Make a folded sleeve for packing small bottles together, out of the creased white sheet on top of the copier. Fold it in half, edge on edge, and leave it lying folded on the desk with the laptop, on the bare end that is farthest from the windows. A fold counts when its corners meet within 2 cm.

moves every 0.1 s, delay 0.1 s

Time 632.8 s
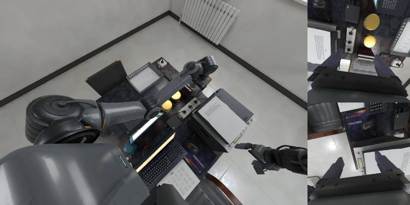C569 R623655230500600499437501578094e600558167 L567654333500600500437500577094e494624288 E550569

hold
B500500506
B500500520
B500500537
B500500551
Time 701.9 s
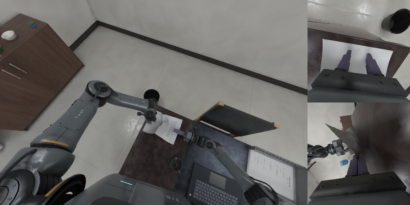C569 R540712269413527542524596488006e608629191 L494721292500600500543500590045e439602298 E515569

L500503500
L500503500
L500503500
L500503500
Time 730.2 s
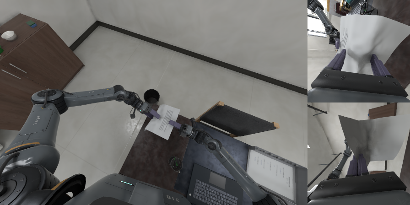C569 R524662277411489543490599504006e611626183 L505672287577544453458590515075e392602288 E515569

L503499498498499496500
L503499499499499495495
L503499499499499495500
L503499498499499496495
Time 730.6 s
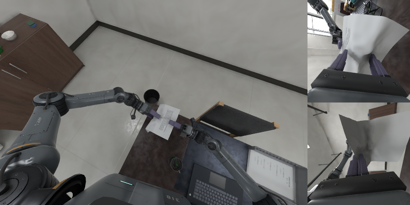C569 R524662277411489543490599504006e611626183 L506671286580538454464592512067e392604286 E515569

L504498498499499496500
L504498498499499495495
L503498499499499495500
L502498499499499496497
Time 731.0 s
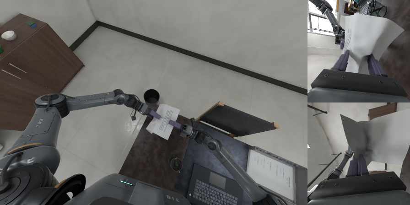C569 R524662277411489543490599504006e611626183 L508671285583531454470595510057e392606285 E515569

L503498499499499496500
L503498499499499496500
hold
hold
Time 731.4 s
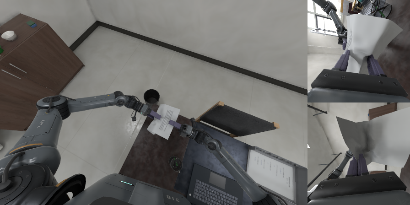C569 R524662277411489543490599504006e611626183 L509670285585526455475597508054e392608284 E515569

hold
L500500500500500500503
L500500500499500499490
L500499500499500498500
L500498500499500497490
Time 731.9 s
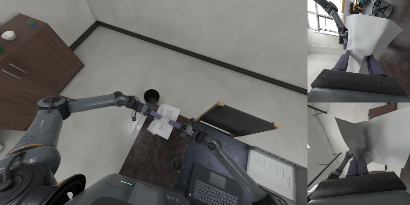C569 R524662277411489543490599504006e611626183 L509670285586524455477597508057e392608283 E515569

L500497500499500496482
L500497500499499496480
L500497500499499497500
L500497500499500497495
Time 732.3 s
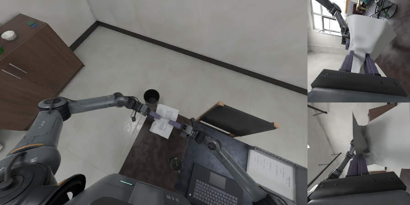C569 R524662277411489543490599504006e611626183 L509668285587519455482598506034e391609282 E515569

L500497500499500497500
L500497500499499497494
L500497500499499497500
L500497500499500496497
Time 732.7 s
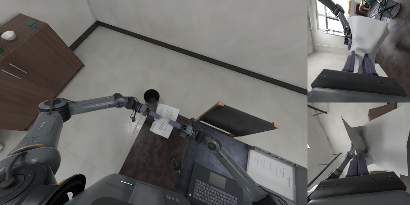C569 R524662277411489543490599504006e611626183 L509667285588514455487599504025e391610281 E515569

L500497500499500496500
L500498500
R500500500 L500499500500500499500
hold
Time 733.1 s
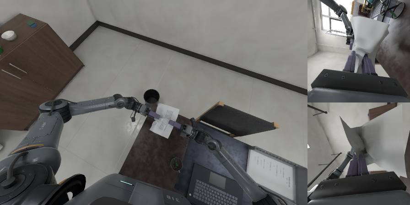C569 R524662277411489543490599504006e611626183 L509666285589510455490599504023e391611281 E515569

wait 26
L499503500501500502532
L499505500502499504500
L499506500503499505500
L499506500503500505540e499493505
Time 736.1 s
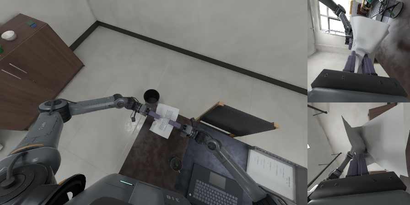C569 R524662277411489543490599504006e611626183 L509668285589514456487599506023e391610281 E515569

L498506501503500506540
L496505502504500506540
L494505502504500507540
L493504504504500508527
